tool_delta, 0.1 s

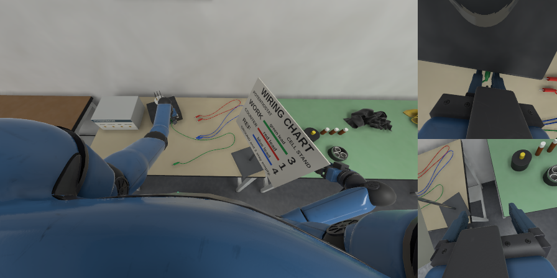R 515 627 211, -3 74 67, 100 7 -4, 94. L -272 829 609, -7 99 16, 92 0 39, 24. Base. Camera 882, 0 87 49, 100 0 0

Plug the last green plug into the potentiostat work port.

R500500500 L500501498500501500500 B500500500
